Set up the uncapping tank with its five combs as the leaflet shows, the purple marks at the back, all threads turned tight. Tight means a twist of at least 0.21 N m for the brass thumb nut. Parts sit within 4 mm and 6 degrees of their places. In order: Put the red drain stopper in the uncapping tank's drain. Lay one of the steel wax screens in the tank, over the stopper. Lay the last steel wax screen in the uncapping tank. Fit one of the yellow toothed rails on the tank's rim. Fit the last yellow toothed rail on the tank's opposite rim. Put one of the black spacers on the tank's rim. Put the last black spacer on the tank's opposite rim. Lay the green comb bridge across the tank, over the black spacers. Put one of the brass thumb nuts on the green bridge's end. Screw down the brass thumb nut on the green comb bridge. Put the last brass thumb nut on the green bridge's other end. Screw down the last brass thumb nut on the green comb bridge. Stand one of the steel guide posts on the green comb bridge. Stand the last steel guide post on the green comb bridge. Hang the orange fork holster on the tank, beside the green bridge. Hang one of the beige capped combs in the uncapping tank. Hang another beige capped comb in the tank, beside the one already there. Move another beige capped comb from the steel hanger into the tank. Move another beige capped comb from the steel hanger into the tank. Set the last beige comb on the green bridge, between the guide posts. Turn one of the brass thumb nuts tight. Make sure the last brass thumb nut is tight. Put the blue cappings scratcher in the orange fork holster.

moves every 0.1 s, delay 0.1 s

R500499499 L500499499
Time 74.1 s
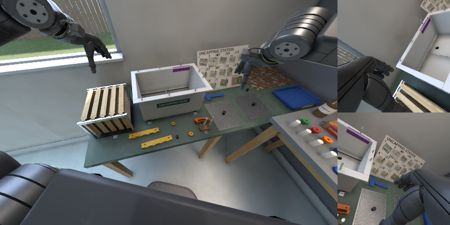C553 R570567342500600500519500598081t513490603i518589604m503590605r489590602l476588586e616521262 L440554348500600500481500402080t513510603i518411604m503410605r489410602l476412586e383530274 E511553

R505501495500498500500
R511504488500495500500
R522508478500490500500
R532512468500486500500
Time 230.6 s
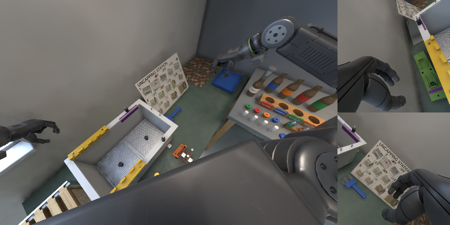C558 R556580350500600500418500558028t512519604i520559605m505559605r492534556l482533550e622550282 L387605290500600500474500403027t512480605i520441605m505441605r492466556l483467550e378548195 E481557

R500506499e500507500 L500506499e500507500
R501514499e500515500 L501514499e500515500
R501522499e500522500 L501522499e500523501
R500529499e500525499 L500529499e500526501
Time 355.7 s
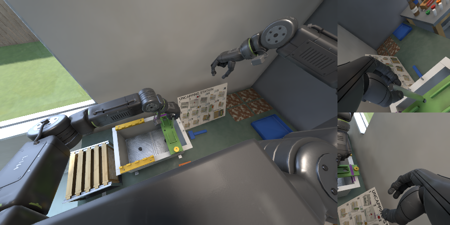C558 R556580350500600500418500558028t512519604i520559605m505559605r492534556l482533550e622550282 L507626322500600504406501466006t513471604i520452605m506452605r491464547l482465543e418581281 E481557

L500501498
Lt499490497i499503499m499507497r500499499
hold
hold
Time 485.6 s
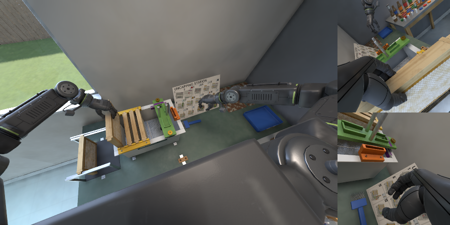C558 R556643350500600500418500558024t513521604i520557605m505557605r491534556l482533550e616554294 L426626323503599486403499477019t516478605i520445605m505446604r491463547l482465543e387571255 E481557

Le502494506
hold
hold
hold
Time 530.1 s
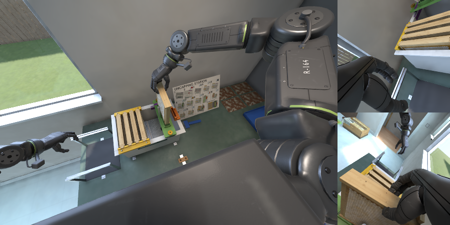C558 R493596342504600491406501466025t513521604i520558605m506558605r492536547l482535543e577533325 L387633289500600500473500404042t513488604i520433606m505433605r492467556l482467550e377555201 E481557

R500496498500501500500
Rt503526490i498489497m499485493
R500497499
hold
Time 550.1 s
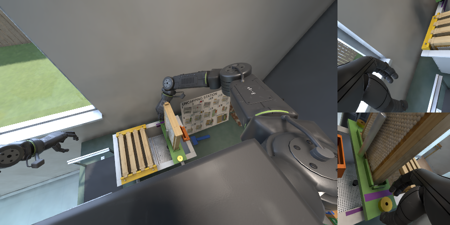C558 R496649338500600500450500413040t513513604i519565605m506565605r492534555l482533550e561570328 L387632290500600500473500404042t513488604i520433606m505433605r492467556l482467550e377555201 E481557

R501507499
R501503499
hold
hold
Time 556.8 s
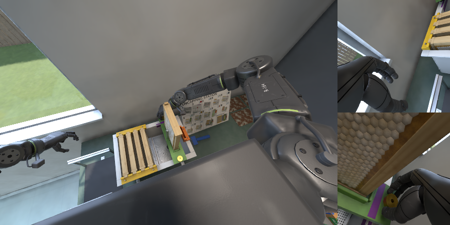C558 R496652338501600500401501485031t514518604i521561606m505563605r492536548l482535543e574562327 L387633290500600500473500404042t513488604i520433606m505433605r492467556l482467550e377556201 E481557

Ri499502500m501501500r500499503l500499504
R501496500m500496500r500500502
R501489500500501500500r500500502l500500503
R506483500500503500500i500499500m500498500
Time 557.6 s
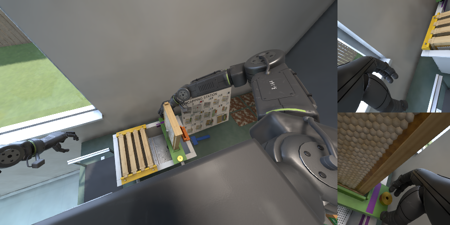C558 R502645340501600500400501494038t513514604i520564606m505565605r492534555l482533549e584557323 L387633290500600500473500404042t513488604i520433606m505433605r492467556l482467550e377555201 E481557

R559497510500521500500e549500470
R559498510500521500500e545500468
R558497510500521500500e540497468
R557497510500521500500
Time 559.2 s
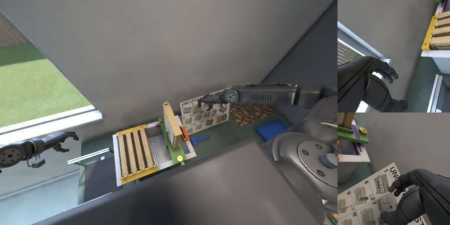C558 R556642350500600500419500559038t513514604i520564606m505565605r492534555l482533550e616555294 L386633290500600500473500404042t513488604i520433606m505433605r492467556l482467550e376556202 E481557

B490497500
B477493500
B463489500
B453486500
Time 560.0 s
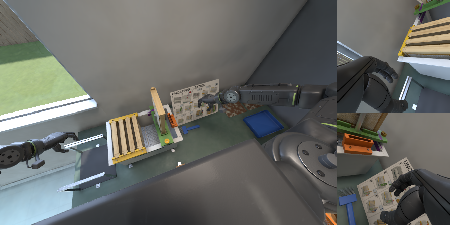C557 R556642350500600500419500559038t513514604i520564606m505565605r492534555l482533550e616555295 L386632290500600500473500404042t513488604i520433606m505433605r492467556l482467550e376556202 E481557

B452485500
B462488500
B475492500
B488497500
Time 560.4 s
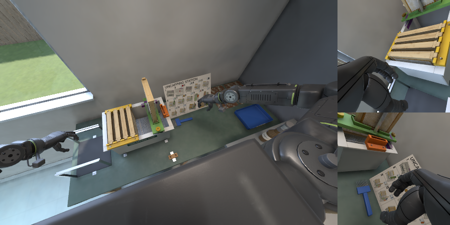C557 R555642351500600500419500559038t513514604i520564606m505565605r492534555l482533550e615555296 L386632291499600500473500404042t513488604i520433606m505433605r492467556l482467550e375556204 E481557

hold
hold
hold
hold
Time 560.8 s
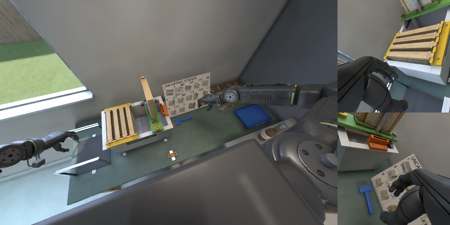C558 R556643350501600500419501559038t513514604i520564606m505565605r492534555l482533550e617555293 L387633290500600500473500404042t513488604i520433606m505433605r492467556l482467550e377556201 E481557

hold
hold
hold
hold
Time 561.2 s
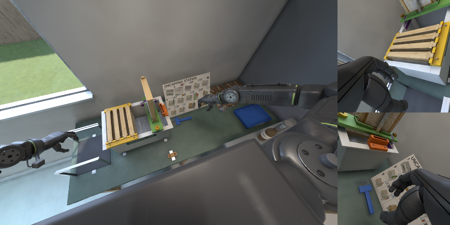C557 R556642350500600500419500559038t513514604i520564606m505565605r492534555l482533550e616555294 L386632290500600500473500404042t513488604i520433606m505433605r492467556l482467550e376556202 E481557

hold
hold
hold
R497496491t500499500i500501500m500501500
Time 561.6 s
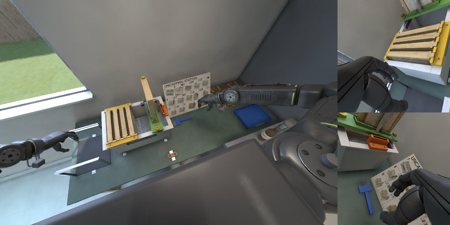C558 R556642350500600500419500559038t513514604i520564606m505565605r492534555l482533550e616555294 L387633290500600500473500404042t513488604i520433606m505433605r492467556l482467550e377556201 E481557

R491492483
R483487471500501500500
R475483461
R467481455500502500500
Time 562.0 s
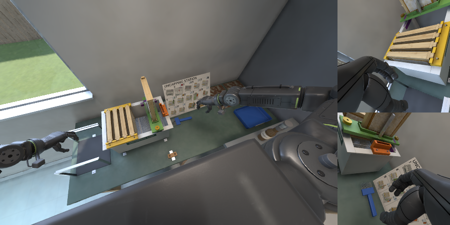C558 R551639342501600500419501559039t513513604i520565606m505565605r492534555l482533550e618554290 L386633290500600500473500404042t513488604i520433606m505433605r492467556l482467550e376556201 E481557

R461483455
R453490463500502501500
R446499472500502501500
R441507483
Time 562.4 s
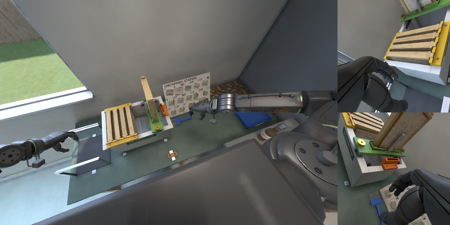C557 R535635328501600500421501561039t513513604i520565606m505565605r492534555l482533550e616556295 L386633290500600500473500404042t513488604i520433606m505433605r492467556l482467550e376556202 E481557

R438511491500502501500e456518555
R438512494
R438510493
R438507491500502501500
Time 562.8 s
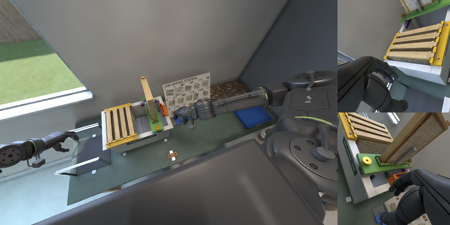C558 R513639325501600500422500562039t513513604i520565606m505565605r492534555l482533550e600563312 L387633290500600500473500404042t513488604i520433606m505433605r492467556l482467550e377556201 E481557

R438505489e439522535
R440503489501502500500
R446503490501501500500
R462508492
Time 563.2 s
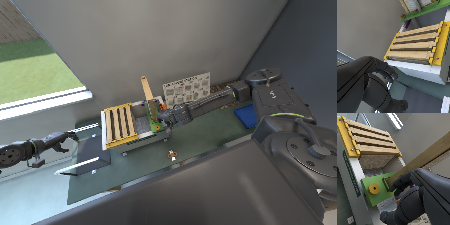C558 R491641322501600500423500564039t513513604i520565606m505565605r492534555l482533550e578570323 L387633290500600500473500404042t513488604i520433606m505433605r492467556l482467550e377556201 E481557

R480513495500501501500
R495511498
hold
hold
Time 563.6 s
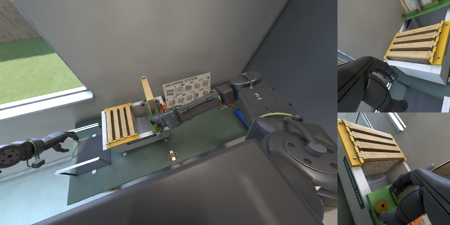C558 R485644321500600500424500565039t513513604i520565606m505565605r492534555l482533550e573574324 L387633290500600500473500404042t513488604i520433606m505433605r492467556l482467550e377556201 E481557

hold
hold
R500504499
R501510499
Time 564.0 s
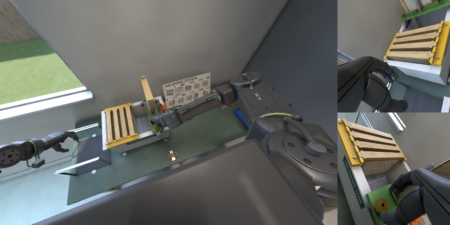C558 R485645321500600500424500565039t513513604i520565606m505565605r492534555l482533550e573575324 L387633290500600500473500404042t513488604i520433606m505433605r492467556l482467550e377556201 E481557

R501514499
R501515500500499500500
R501514500
R501512500e496503500
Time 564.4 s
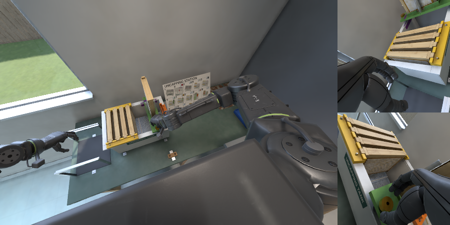C558 R485650321500600500423500564039t513513604i520565606m505565605r492534555l482533550e572578323 L387633290500600500473500404042t513488604i520433606m505433605r492467556l482467550e377556201 E481557

R501507499
hold
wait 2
Rt500505500i500494500m500495500
hold
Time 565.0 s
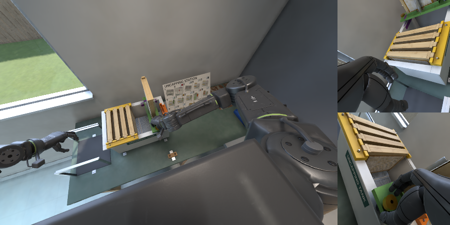C558 R485652321500600500423500564039t513514604i520565606m505565605r492534555l482533550e571578323 L387633290500600500473500404042t513488604i520433606m505433605r492467556l482467550e377556201 E481557

Rt500505500i500494500
Rt500504500i500494500m500495500
Rt500504500i500494500
Rt500504500i500494500m500495500
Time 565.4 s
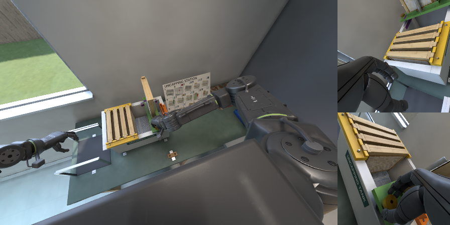C558 R485652321500600500423500564026t513519604i520557606m505559605r492534555l482533550e571578323 L387633290500600500473500404042t513488604i520433606m505433605r492467556l482467550e377556201 E481557

Rt500504500i499499499m500495500
R502500499t500506499i499495499m500498499
Rt501518494i498489496m499492496r500500498l501500498
Rt502524491i498486495m499490495
R502499499500504500500t502522492r500500497
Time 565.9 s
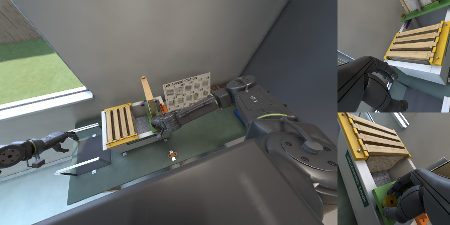C558 R485652321500600500423500564020t512523604i521554605m505556604r492534554l482533549e571578323 L387633290500600500473500404042t513488604i520433606m505433605r492467556l482467550e377556201 E481557

R502499500500510500500t503522492i498486495m500489496l501500498
R501499500500516500500i497486496r500500498
R502499500500519500500t504525490i497485495m500487495r500500498l500500498
R502499500500520500500t505528488i496483494m500486494r500500498l500500498
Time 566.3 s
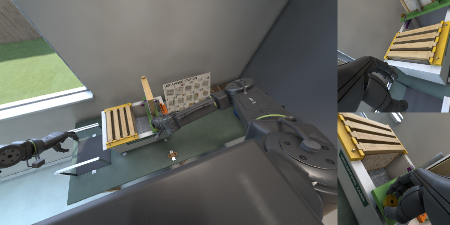C557 R485652321500600500434500575019t510523604i521554606m505556604r492534551l483533547e570581322 L387633290500600500473500404042t513488604i520433606m505433605r492467556l482467550e377556202 E481557

R502500500500520500500t507531486i496481493m500485494r500500498
R502499500501519500500t508531486r500500498l500500498
R502499500501519500500t510531486r500501498e487510498
R502500499500519500500l500501498e480498505
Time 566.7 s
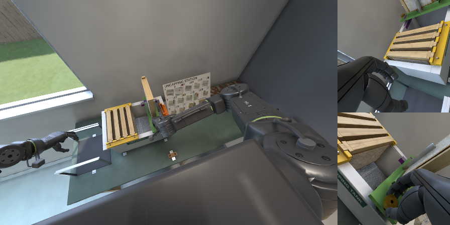C557 R485652321500600500454500589018t507524604i521553606m506556605r492534549l482533544e567586321 L387633290500600500473500404042t513488604i520433606m505433605r492467556l482467550e377556202 E481557

R500500498499519500500e462472520
R502500499499517500500t514531486m498484493r500501499e454456525
R503499500500513500500e459459520
R503499500500510499500e470471511
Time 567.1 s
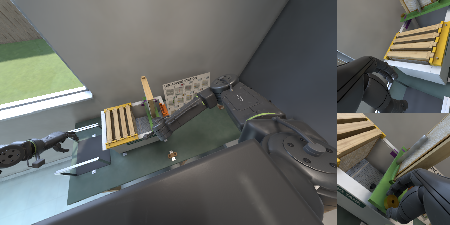C558 R485652320499600500473500596017t512525604i520551605m505557605r492535548l482534543e554575327 L387633290500600500473500404042t513488604i520433606m505433605r492467556l482467550e377556201 E481557

R505500500500508499500e478480506
R505500500500507499500t507530486i497485493m500483492r499501499l500501500e480484504
R505500500500507499500e481486503
R505499500500507499500e481487502
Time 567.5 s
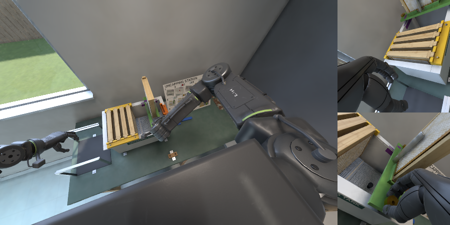C558 R485652321499600500481500598017t514525604i520551605m505556605r491536547l482535543e547569329 L387633290500600500473500404042t513488604i520433606m505433605r492467556l482467550e378556202 E481557

R505499500500507499500e485488502
R505500500500508500500e485490501
R505500499500508500500e487490501
R506500499499507500500e486490500
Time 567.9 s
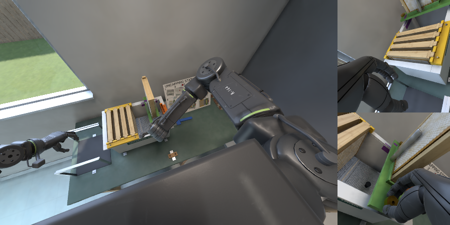C558 R485652321499600501490499599017t514525604i519551605m505556605r491536547l482535543e541565329 L387633290500600500473500404042t513488604i520433606m505433605r492467556l482467550e378556201 E481557

R505499499499507499500e486492499
R502499499500499500500e502503500
hold
hold
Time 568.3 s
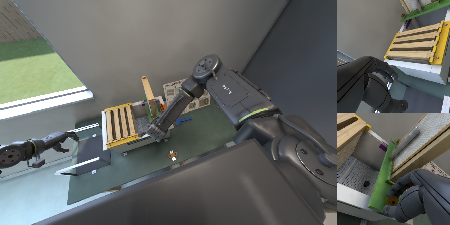C558 R485652321499600500491500600017t514525604i519551605m505556605r491536547l482535543e540564329 L387633290500600500473500404042t513488604i520433606m505433605r492467556l482467550e378555201 E481557

Rt505530486i498485494
R503500499500500500500
R501499499
hold
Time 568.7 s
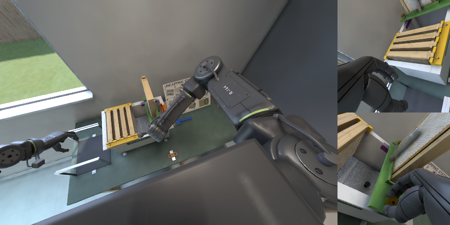C558 R485652321499600501490499599017t513525604i520551605m505556605r491536547l482535543e540564329 L387633290500600500473500404042t513488604i520433606m505433605r492467556l482467550e378555201 E481557

hold
hold
hold
hold
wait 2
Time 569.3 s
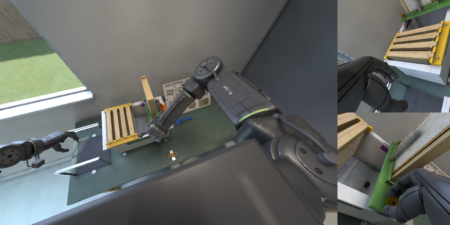C558 R484652321499600501490499600017t513525604i520551605m505556605r491536547l482535543e540564329 L387633290500600500473500404042t513488604i520433606m505433605r492467556l482467550e377556201 E481557

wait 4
Rt504527488i498488495m500484493
Rt502513496i499494498m500493497
Rt500499500i500501500m499500500
Rm499501500
Rt500499500i500502500m500501500
Rt501499500i500502500m500502500
Rt501497500i500503500m500504500
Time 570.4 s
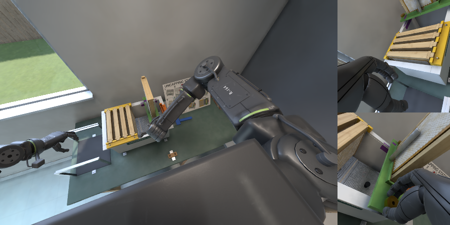C558 R484652321499600500490499600022t512522604i520554605m504559605r491536547l482535543e540564329 L387632290500600500473500404042t513488604i520433606m505433605r492467556l482467550e377556201 E481557

Rt500492500i500510500m500508500r500499504l500500501
Rm501506500r500499503l500498504
Rt500495500m501502500r500498506l500499503
Rr500500503
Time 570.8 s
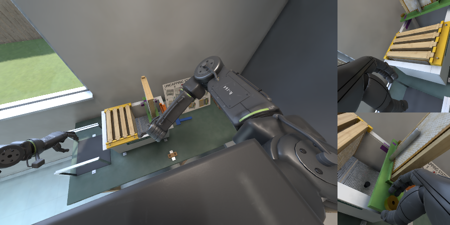C558 R484652321499600500490500600037t513515604i520563605m505566605r491534551l481533546e539564329 L387633290500600500473500404042t513488604i520433606m505433605r492467556l482467550e377556201 E481557

R502494499r500500503l501499503
R503486500m500499500e498485502
R512483503500502500500r500499503e505480504
R523487507500505500500r500500501l500500501e513482504
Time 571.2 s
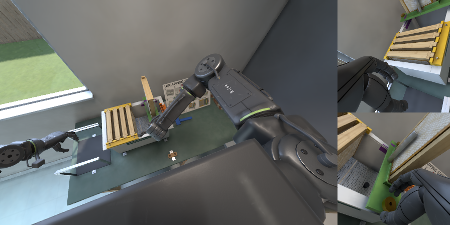C558 R485648321499600501491499600037t513514604i520564605m505564605r491534554l482532549e540561330 L387633290500600500473500404042t513488604i520433606m505433605r492467556l482467550e377556201 E481557

R537498514500509500500r500500501l500500501e526490504
R548508519500511500500e535498502
R555513521500509500500e543498501
R558512522500504499500e547497498
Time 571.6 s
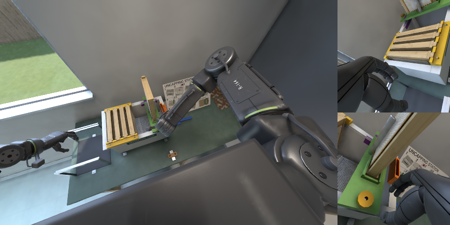C558 R500649327499600500502500600037t513514604i520564605m505564605r491534555l482532550e552558331 L387632290500600500473500404042t513488604i520433606m505433605r492467556l482467550e377556201 E481557

R559508522500497499500e561497493
R559504522500490500500e576500484
R560502522500485500500e586500474
R560501522500482500500e587501463
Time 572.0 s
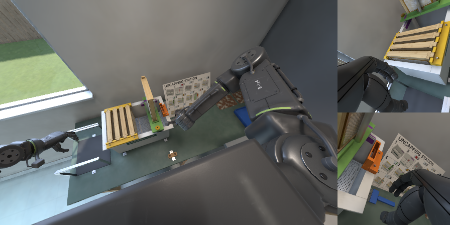C558 R521651336500600500493500600037t513514604i520564605m505564605r491534555l482532550e577557326 L387632290500600500473500404042t513488604i520433606m505433605r492467556l482467550e377555201 E481557

R557499522501481500500e578500457
R553497521501480500500e565499455
R546495518501479500500e552495458
R538493514500479500500e540494463
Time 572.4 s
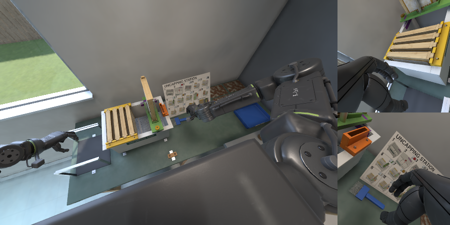C558 R539651343500600500469500595037t513514604i520564605m505564605r491534555l482532550e602556311 L386632290500600500473500404042t513488604i520433606m505433605r492467556l482467550e376556201 E481557

R530491511500479500500e530494469
R525490509500479500500e522494475
R520489507500478500500e516493481
R517488506500478500500
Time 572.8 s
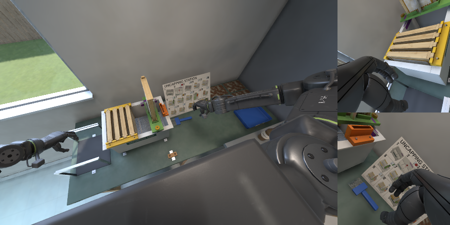C558 R549648347500600500445501583037t513514604i520564605m505564605r491534555l482532550e611554301 L386632290500600500473500404042t513488604i520433606m505433605r492467556l482467550e377556202 E481557

R514488505500478500500
R513488504500480500500
R511489504501482500500
R510490504501484500500
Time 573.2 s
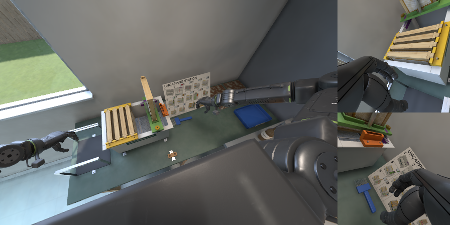C558 R554644349500600500426500567037t513514604i520564605m505564605r491534555l482532550e614551298 L386632290500600500473500404042t513488604i520433606m505433605r492467556l482467550e377556201 E481557

R507492502501487500500
hold
R501498499
hold
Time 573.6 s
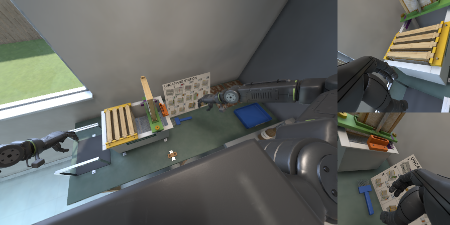C558 R556642350500600501419500558037t513514604i520564605m505564605r491534555l482532550e615550297 L386632290500600500473500404042t513488604i520433606m505433605r492467556l482467550e376556201 E481557

hold
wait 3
R500500498
hold
hold
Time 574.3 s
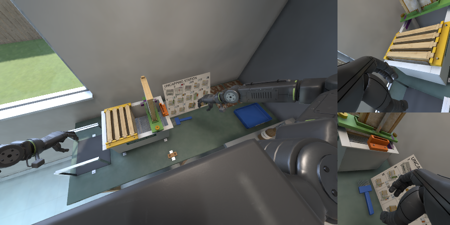C558 R556642350500600500419500558037t513514604i520564605m505564605r491534555l482532550e615550297 L386632290500600500473500404042t513488604i520433606m505433605r492467556l482467550e376556201 E481557

hold
R500499499 B502503500
B510511500
B521523500
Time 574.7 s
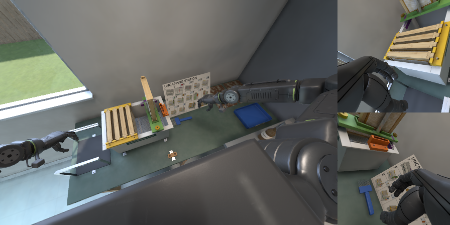C557 R555642350500600500419500558037t513514604i520564605m505564605r491534555l482532550e612550298 L386632290500600500473500404042t513488604i520433606m505433605r492467556l482467550e374556202 E481557

B528531500
B528532500
B523526501
B512514500
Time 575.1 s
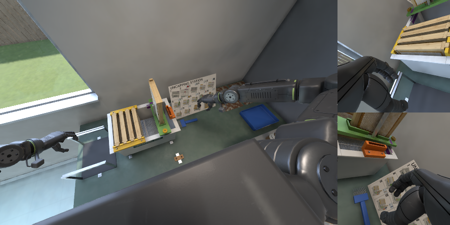C558 R556642350501600500419500558037t513514604i520564605m505564605r491534555l482532550e614550297 L387633290500600500473500404042t513488604i520433606m505433605r492467556l482467550e376556201 E481557

hold
R512500494500500502500
hold
R499500501
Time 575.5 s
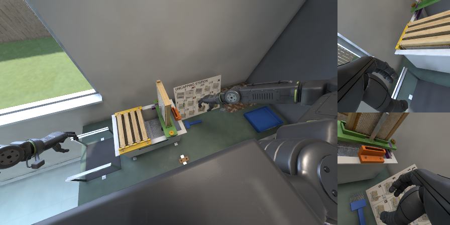C557 R556642350499600500419499558037t513514604i520564605m505564605r491534555l482532550e615551296 L387631289499600500473500404042t513488604i520433606m505433605r492467556l482467550e376555202 E481557

hold
hold
hold
hold
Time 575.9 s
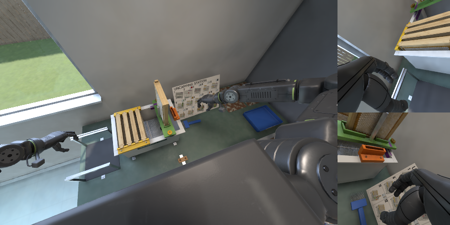C558 R556642350500600500419500558037t513514604i520564605m505564605r491534555l482532550e616550296 L387633290500600500473500404042t513488604i520433606m505433605r492467556l482467550e378556201 E481557

R504499497
hold
hold
R491500502499499500500t500501500i500499500m500499500
